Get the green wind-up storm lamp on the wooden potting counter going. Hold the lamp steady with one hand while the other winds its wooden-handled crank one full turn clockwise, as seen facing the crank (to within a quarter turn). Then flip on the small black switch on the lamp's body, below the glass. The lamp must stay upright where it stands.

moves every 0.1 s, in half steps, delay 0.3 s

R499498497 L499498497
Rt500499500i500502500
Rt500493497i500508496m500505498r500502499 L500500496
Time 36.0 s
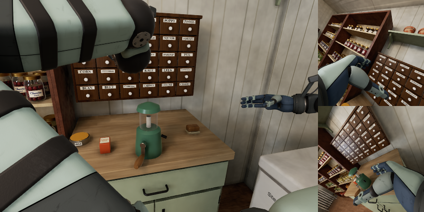C520 R581545391402510480482515597081t513490603i518589604m503590605r489590602e677543320 L470497382512504599594532487080t513510603i518411604m503411605r489410602e450502282

Rt499486493i500515491m500512493r500508496
Rt500483489i500518489m500516490r500516490
Rt499486489i500516487m500516488r500517489
Rt500492492i500509492m500511491r500511492
Rt500496495i500506494r500508493
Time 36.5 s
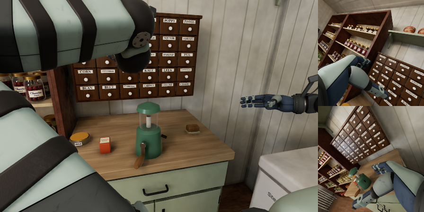C520 R581545391402510480482515597081t512481600i518596601m503597602r489594600e677543320 L470497382513504599594532487080t513510603i518411604m503411605r489410602e450502282

Ri500503497r500504496
hold
R493498502501500498500 L497508497497502497500t500497501i500503501m500504500r500504500
R482498508505498493500 L493520497490504492500t500493501i500507501m500507500r500507500
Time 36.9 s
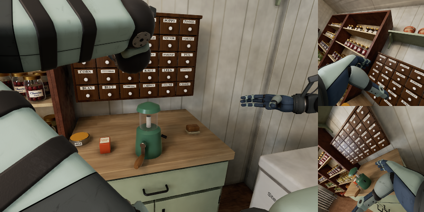C520 R581545391402510480482515597081t512470590i518610591m503610591r489610589e677543320 L470497382513504599594532487080t513510603i518411604m503411605r489410602e450502282

R466498517506496489500 L488538498481508487500t500490501i500510501m500510500r500510500
R453496523507496486500 L485556499477512483500t500493501i500505501m500501500
R448496525506496483500 L484566498474512479500t500487502i500507501m500505500r500507500
R446492525509494482500 L484568496472512479500t500500499i500501500m500502500r500501500
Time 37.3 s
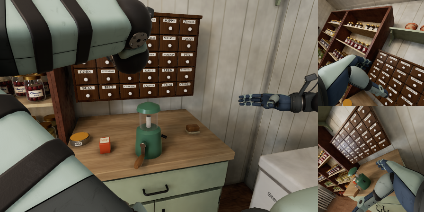C520 R579545392403513479481514597081t512469589i518610590m503610591r489611588e676541322 L469500382515508599595528484077t513506604i518416606m503415605r489415602e449503281

R446492525509494482500 L486568497472514479500t500499499i500502499m500505500r500502500
R447492523508496484500 L488568498472514479500t500502499i500500499m500504500r500501500
R447492523508496484500 L488568498472514479500t500493500i500503500
R447492523508496484500 L490566498472514479500t501474498i500514500m500509499
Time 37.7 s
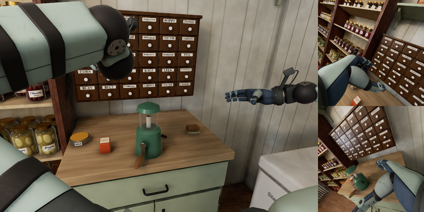C520 R566544399407528476478511597081t512469589i518610590m503611591r489611588e666527334 L466517382528526592595506470064t513498605i518422606m503421605r490421602e443511277

R447494523509494482500 L490566498474512479500t500494500i500504500m500502500
R447494523509494482500 L489568500472512479500t500507499i500497499m500499500
R447492523508496484500 L489570500472514479500t499515500
R447492523508496484500 L492568499472514479500i500495500
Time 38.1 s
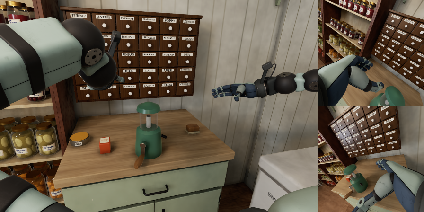C520 R554543404412541475476508597081t512469589i518610590m503611591r489611588e655518342 L465532382542539582591484462040t513483604i518431606m503428605r490423602e439517275

R447494521508496484500 L492568499474512479500
R447496521508496484500 L492568499473512481500
R447496521509494482500 L494570500471514481500
R445494520509494482500 L495570502472514479500e498516527
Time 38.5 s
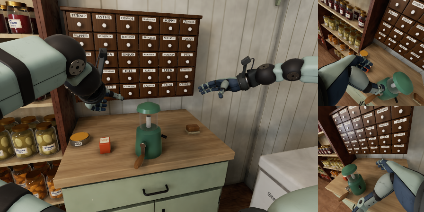C520 R544543409418551474473506596081t512469589i518610590m503611591r489611588e644512347 L463546382554546570584464459060t512497604i518423605m503424605r490423602e438520275

R445496520508496484500 L495570502472512479500e500518534
R445498520508496484500 L497570501474512479500e504512536
R445498520508494484500 L499570502474514479500e508508541
R446496518510494485500 L499570502474514479500
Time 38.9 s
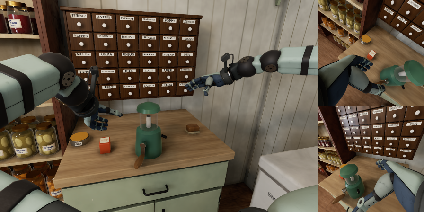C520 R531542414428564474469503595081t512469589i518610590m503611591r489611588e625506351 L462564382569550552571441462061t512497604i518423605m503424605r490423602e437524280

R446500518510496485500 L501570503474512479500
R446502518509496482500 L504572501471512481500
R446504518509496482500 L506572502471514481500
R447508516508496484500 L509572503472514479500
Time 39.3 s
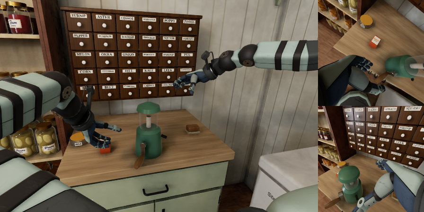C520 R518543419437574476466502594081t512469589i518610590m503611591r489611588e607506353 L462579382581546535557423470061t512497604i518423606m503424605r490423602e439526289

R451512512507494486500 L514566503475512480500
R456516505507494486500 L520560503477510483500
R466518500507496488500 L523544502480508486500
R480516497505498491500 L525528501486508491500
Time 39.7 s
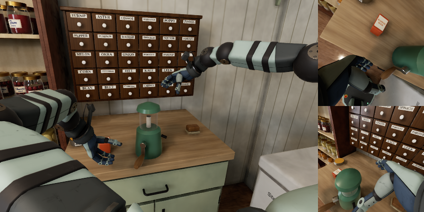C520 R507545423448582478462501593081t512469589i518610590m503611591r489611588e588511353 L463594382591538517541411482061t512497604i518423606m503424605r490423602e444531304

R493510495 L520512499493504495500
R500502494503500499500
L503498497
R504498495 L501498496500500500500
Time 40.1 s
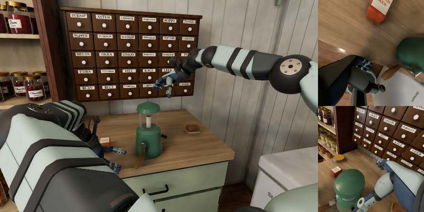C520 R501549423454586480460501592081t512469589i518610590m503611591r489611588e579516352 L467601383594533509534406490061t512497604i518423606m503424605r490423602e449534312

hold
hold
hold
R506498496
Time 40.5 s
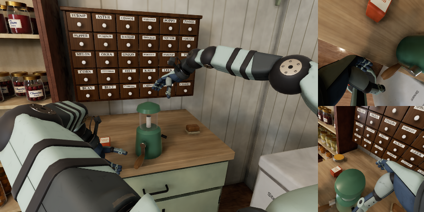C520 R501549423454587480460500592081t512469589i518610590m503611591r489611588e578516351 L467601382594532509533406491061t512497604i518423606m503424605r490423602e450535312

R509498493
R509498493 L504498495
hold
hold
L503498499
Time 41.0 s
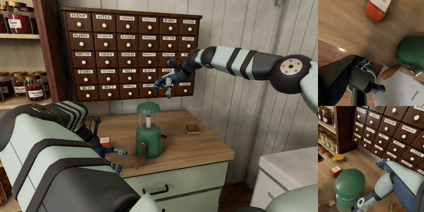C520 R501549423454587480461500592081t512469589i518610590m503611591r489611588e579515351 L467601382594532509533406491061t512497604i518423606m503424605r490423602e450535312

hold
R498504493t500503504i500495504m500497503r500496503 L511502498t500496500i500503500m500504500r500504500
R488514487t500503503i500498501m500499500r500495504 L528512500t500492500i500506500m500507500r500507500
R475528482t500505504i500495503m500498501 L544522503t500489500i500509500m500510500r500510500
R465538480t500501501i500498502m500498502r500499501 L557530506498500499500t500488500i500511500m500511500r500511500
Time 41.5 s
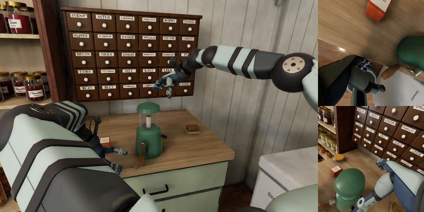C520 R501549423454587480460500592081t512469589i518610590m503611591r489611588e579515351 L467601382594532509533406491061t512497604i518423606m503424605r490423602e450535312

R461544479t500501500i500499501m500500501r500499501 L566532507t500489500i500511500m500511500r500511500
R465542479t500505503i500496502m500498501 L566530507500502500500t500490500i500511500r500511500
R473536481t501500500i500499500m500498501 L555522508t500496500i500503500m500501500r500506500
R481524487t500501501i500498502 L541514505t500502500i500501500m500501500r500501500
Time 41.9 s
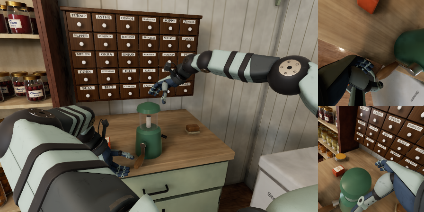C520 R495555420454587480460500592081t512473593i518606594m503608593r489607591e575519351 L477607384594532508533406492039t512486604i518434606m503435605r490434602e450538313

R491514490t500505503i500495503m500497502 L525508503t500501500i500503500m500503500r500501500
Rt500499499i500501499m500501500 Lt500498500m500501500
R503500497t500498499m500500501 Lt501488497i500507498m500502499r500502500
Ri500504498 Lt502480495i500511497m500505499
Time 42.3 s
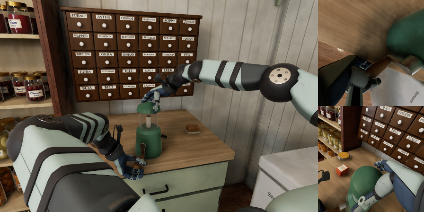C520 R489562417454587480460500592081t513475594i517604595m503606594r489606592e571522350 L487611385594532508533406491029t512481604i518440606m503440605r490441602e451541315

Lt502479493i500511496m500506498
Rt500501501i500498502m500497502r500496503 Lt501490497i500506499m500504499r500505500
Rt500504503i500495504m500494504r500495504 L501500496t501493497i500503499m500502499
Ri500495504r500495504 Lt500496499m500501500
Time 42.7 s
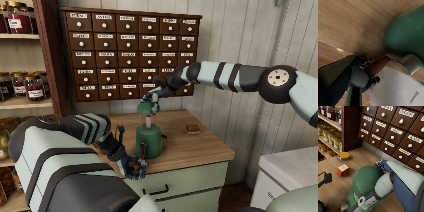C520 R488563417454587480460500592081t513474594i518605594m503606595r489606592e571522350 L488612386594532508533406491010t513469602i517450604m504444604r490443602e451541315

Rt500504503i500495504m500495504r500495504 Lt501493498i500505499m500504500r500505500
Ri500494504m500495503r500494504
Rt500502501i500493504m500495503r500494504 Lt500496499i500503500r500504500
Rt500502501i500492504m500494503r500493503 Lt499503502i500500501m500500501r500503500
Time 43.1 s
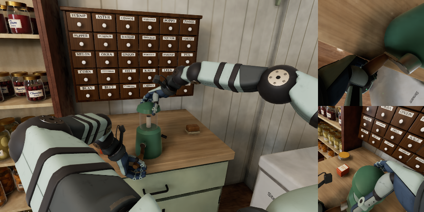C520 R488563417454587480460500592081t513477596i517601597m503601598r489602595e571522350 L488612386594532507533406491000t514463600i517453603m504447603r490447602e451541315

Rt500503502i500496502m500495503r500493503 Lt499508503i500498501m500498501r500503500
Rt500504502i500499500m500495503r500494502 Lt499507503
Rt500504502m500501500 Lt500497500i500502500m500501500
Rt500504502m500501499r500501500 Lt502487495i499507497m500504498r500496500
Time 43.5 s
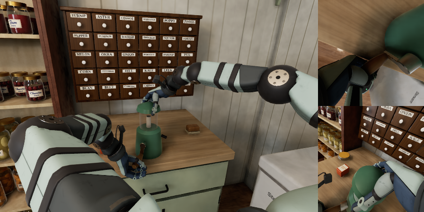C520 R488563417454587480461500592081t513480598i517595601m503596602r490595600e571522350 L488612385594532507533406491000t514463601i518454604m504450604r490452602e451541315

Rt500504502 Lt502484493i499509496m500505498
Rt500505503i500501500 Lt499507502i500495501m500500501
Lt500511504
Lt500514505
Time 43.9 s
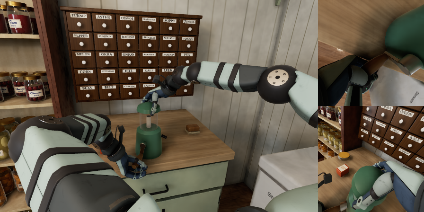C520 R488563417454587480460500592081t512485601i518594601m503595603r489592601e571522350 L488612385594532507533406491000t513463602i517455604m504451604r490452602e451541315

Rt501509502i500494502m500497501r500498501 Lt500507502i500498501
R503500497t501518504i500489504m500494502r500497501 Lt500501500
Rt501524504i500487504m500492502r500495501 Lt500498499
Rt500521503r501494502
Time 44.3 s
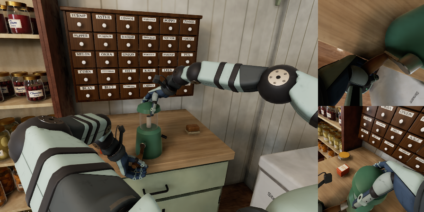C520 R488563417454587480460500592081t512485602i518596601m503595602r489594601e571522350 L488612385594532508533406491008t513471605i518450605m503450605r490449602e451541315

Rt499520503r501496501
Lt500499500
hold
Ri499490503
L498500499
L491504501
L477498504
L453486510
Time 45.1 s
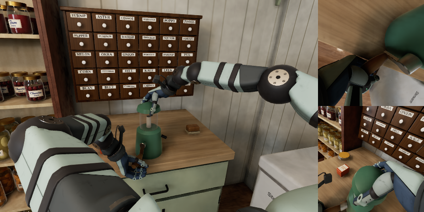C520 R488563417454587480460500592081t513489602i518592602m503593603r489592601e571522350 L487612386594532508533406491008t513471604i517450605m504450605r490449602e451541315

L440472518
Rt496519503i499489503m501493501 L442466523i501496501
L461462519500502500500
L473454522t501497499
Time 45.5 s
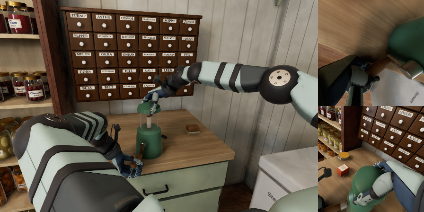C520 R489563417454587481461500592081t515490603i517593602m503593603r489592601e571522350 L480609387594532508533406491010t512474605i517451605m504450605r490449602e453540317

Rt494520502 L491448518t501497499i500504499
L505444510i500505499
L515446501i500507498
L523450496t500500501
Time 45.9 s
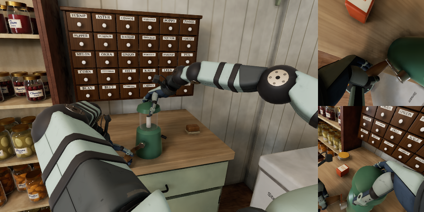C520 R488563417454587480461500592081t514489603i517592602m503593603r489591601e571522350 L473601392594532507533406491011t513471604i518445606m503450605r490449602e458536321

Rt494519502i500489503m502493501 L533458491i499507498
L541466488t500501500i499506499
L549476484
L556486481
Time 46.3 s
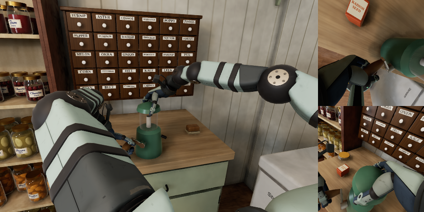C520 R488563417454587480461501592081t514490603i518593601m503594603r489592601e571522350 L477591392594532507533406491009t513471605i518449605m503450605r490449602e458530320

L563496479
L568504478i500501499e486520493
Rt494518502m502492502r502495502 L563514481e487522495
L556524482i501497500
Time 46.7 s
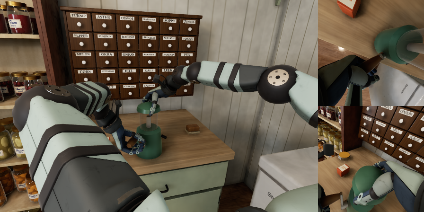C520 R488563417454587480461501592081t513490603i518593601m503594603r489592601e571522350 L486588389594532507533406491007t513472604i517453605m503450605r490449602e456528316

L545532487i500496501
Rm501492501r501493502 L536540490
L523548489i500498501
L511554487t500499500
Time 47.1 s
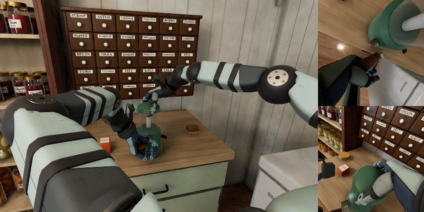C520 R488563416455587479460501592081t512490603i519593602m504594603r490593601e571522350 L500592385594532507533406491008t513472604i518452604m503450605r490449602e452532314

L500554487
L492552488
Rt496518502i498490503 L482546491
L472542496
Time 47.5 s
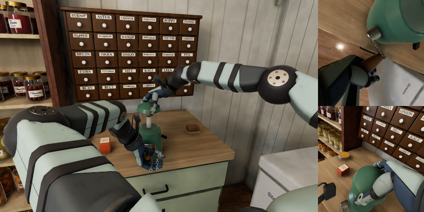C520 R488563417454587480461501592081t512490603i519592602m504594603r490592601e571522350 L502603383594532507533406491009t513472604i518450605m503450605r490449602e451538314

L463532501
L459522506
L462512509
L467506509t499499501
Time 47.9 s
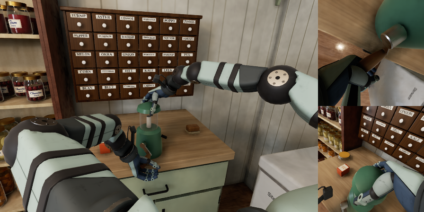C520 R488563417454587480461501592081t513490603i518593602m504594603r490592601e571522350 L498612383594532507533406491009t513472604i518450605m503450605r490449602e450541314

L476504506
hold
L496506499
Lt501496499
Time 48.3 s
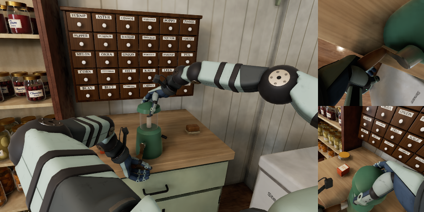C520 R488563416454587480461500592081t514490603i518593602m504594603r490592601e571522350 L490613385594533507534406490011t512474605i518450605m503450605r490449602e451542316

Lt501495499
Rt497509502i499495502m501496501r500497501 L494506500t501498499i500498500m500497500r500498500
Rt500501500i500500501m500500501r500500501 L487504501t501503499i500494500m500494500r500494500
Rt500499500i500501500m500501500r500501500 L482502502t501508499i500491500m500491500r500491500
Ri500500499m500501499r500501499 L483498500t501512499i500488500m500489500r500490500
Rt499500500i500500499 L480496503t500516499i500484500m500489500r500489500
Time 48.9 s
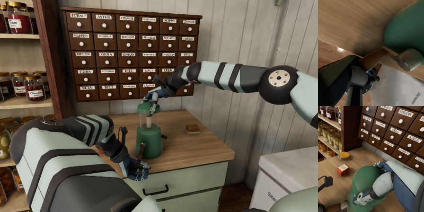C520 R488563416454587480461500592081t514489603i518593602m504594603r490592601e571522350 L489613385594534507534407490011t512473605i518449605m503449605r490448602e452542316

Rt499500500m500501498r500501499 L480494508t500515499i500482499m500488500r500488500
Rt500497499i500505496m500505496r501505497 L479494509t499511500i500482498m500490500r500489500
Rt499491496i499510493m500509493r501509494 L479494511t500505501i501485498
R507492503t499489493i499514490m500512490r501513490 L474492514
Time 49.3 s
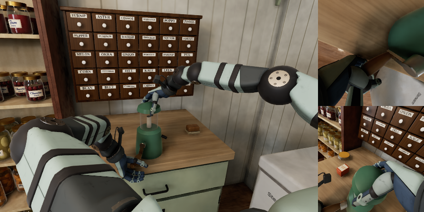C520 R489563416454587480461500592081t514487602i518595600m504596602r489594600e571522350 L486613385594533507533406492037t513486604i517436605m503436605r489436602e451542316

R520480510t499488492m500512491r500512491 L465488519
R537468514t498490491m500507495r499509493 L449482522i502497500
R555460514t500492492 L433476526i503498500
R566460512 L422472526i504499501
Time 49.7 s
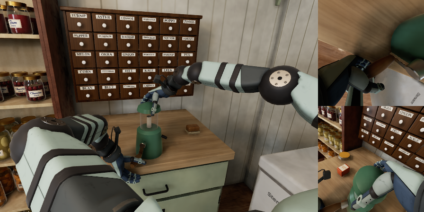C520 R489562416454587480460500592081t513480599i518604594m503604596r490602595e571522350 L483612384594532508533406493056t513494604i516422604m503428605r489428602e452542316

R569468509 L417474522i506497500
R568476506 L418478519i508495500
R566482499497500501500 L439490498i506494500
R559482490 L443484492i505492500m503494500
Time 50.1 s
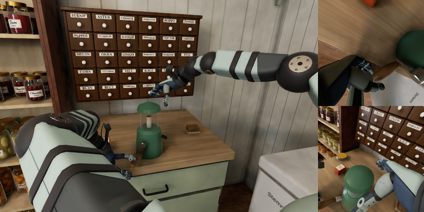C520 R502552417454587481461499592081t513469589i517610590m503611591r489611588e585511351 L472607385594532510533406494052t513494605i512430605m502428605r489427602e455539318

R543488488 L463490486i501499500m502492500
R528492489 L480492486i498504500m502493500
R514494490 L494494487m502493500
hold
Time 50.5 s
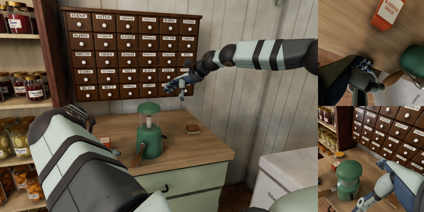C520 R515549418453586480461500592081t513469589i517610590m503611591r489611588e598503350 L459604386594532508533406493054t513494605i521423605m503432605r489427602e455539319

Li499502500
hold
hold
Lm499498500
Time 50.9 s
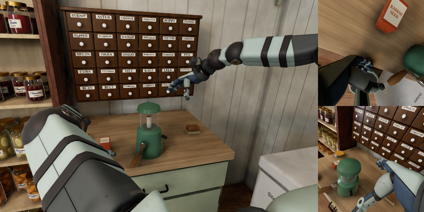C520 R517548416454586480460500592081t513469589i517610590m503611591r489611588e600502350 L457603384594532507533406491054t513494605i518427605m505427605r489427602e455539318

R501500503
hold
Lm499498500
Lm499498500
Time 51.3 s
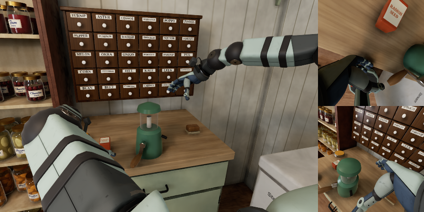C520 R517548417454586480460500592081t513469589i517610590m503611591r489611588e600502350 L457603384594532507533406491053t513494605i518428605m505427605r489427602e455539318

Lm499498500
hold
Rt513508506i501502499m500501500
Rt540533509i502505497m500505501r499502499 Lm499499500
Rt555563498i504508494m500513498r498503499
Rt543586479i504506495m500516494r497508496
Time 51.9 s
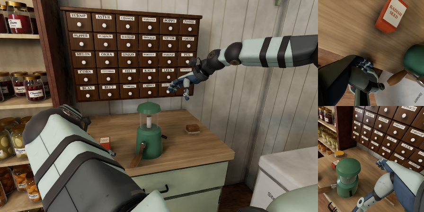C520 R517548417454586480460500592081t513469589i517610590m503611591r489611588e599503350 L457603384594532507533406491053t513494605i518428605m504427605r489427602e455539319

Rt506589465i503505495m500510497r497508495
Rt481565471i502504496m500503499
Rt477535484i501502498m500500501r499501500
Rt486509499i498495506m500494506r499498502
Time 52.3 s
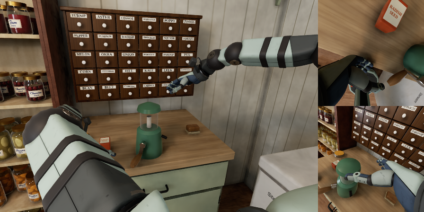C520 R517548417454586480460500592072t572537585i521617584m503626587r487617585e599503350 L457604384594532507533406491053t513494605i518428605m503428605r489427602e455539319

Rt493491508i492470522m500465518r500478515
Rt490478512i491442526m500425507r503437512
Rt481467508i495431516m502419476r506418482
Rt472462497i498450505m502444458r506437459
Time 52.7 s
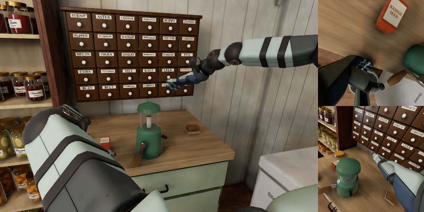C520 R517548417454586480460500592024t551585564i522617585m503624590r485619584e599503350 L457604384594532507533406491053t513494605i518428605m503428605r489427602e455539319

Rt478471495i500475498
Ri500491498
Rt494493498i500497499
R503500497t497497499r500500498
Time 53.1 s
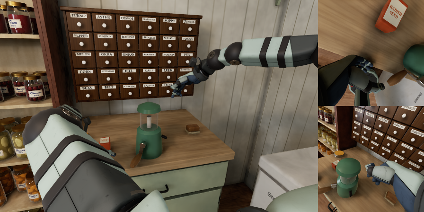C520 R517548417454586480460500592000t528550572i514547607m505538570r491535567e599503350 L457604384594532507533406491053t513494605i518428605m503428605r489427602e455539319

R503508491507504505500i501497499e516502504 Lm500499501
R507518481514510509500t499499499i500499500e533498502
R512530473519514513500t499500499
R514538469523518517500i500501500 Lm500499500
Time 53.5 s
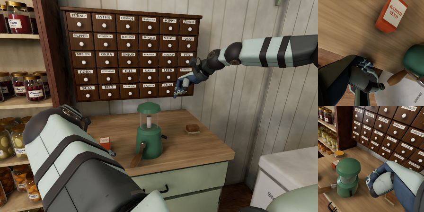C520 R517549417453586481461499592000t519538568i514541605m505537563r492534556e601502350 L457604384594532507533406491053t513494605i518428605m503428605r489427602e455539319

R513542466525520518500
R510544467525520518500
R507544470525520518500i500499500
R506548472527520519500i500498500 Lm501500499
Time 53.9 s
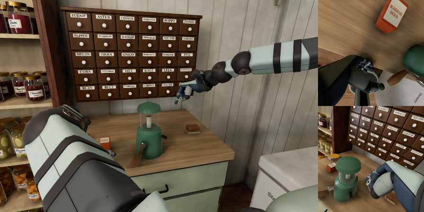C520 R519556412443582499473482594000t518537568i515540605m505537563r492534556e610501349 L457604384594532507533406491053t513494605i518428605m503428606r489427602e455539319

R505550474527520519500i500499500
R504548478525520520500
R503548482525520520500i500501500 Lm500499500
R502550484527520519500
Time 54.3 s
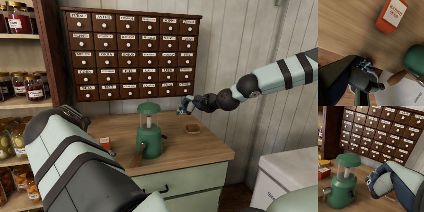C520 R519564407435574520488464592000t518537568i515540605m505537563r492534556e610503351 L457604384594532507533406491053t513494605i518428605m503428606r489427602e455539319

R499552485527520519500
R497552486527520519500
R495552490527520519500i500501500 L503498497
R495552492527520519500
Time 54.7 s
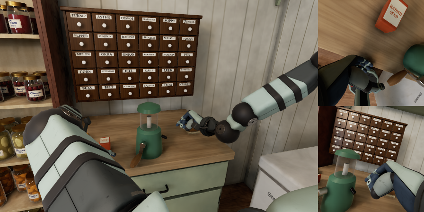C520 R519576404431556545509445583000t518537567i515538604m505537563r492534556e600516358 L457604384594532507533406491053t513494605i518428605m504428605r489427602e455539319

R494550493527520519500i500501500
R491552495527520519500i500501500
R490546498525518518500 Lm499499500
R492542499522516515500i500501500
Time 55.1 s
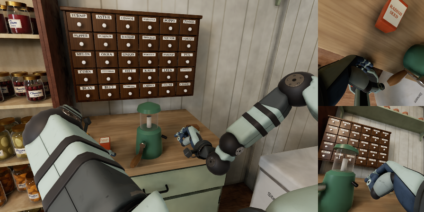C520 R518587403432536564529433568000t518537567i515538604m505537563r492534556e587534361 L457604384594532507533406491053t513494605i518428605m504428605r489427602e455539319

R494532500517512513500
R496520499512508509500
R500510500i499500500
R503502499502502501500
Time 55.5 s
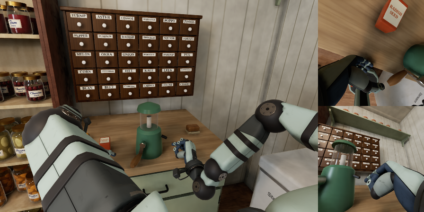C520 R516595403438518576544427553000t518537567i515537604m505537563r492534556e579548360 L457604384594532507533406491053t513494605i518428605m503428605r489427602e455539319

Ri500501501
Ri500502501 Lm500499501
Ri500502501
Lm501499501
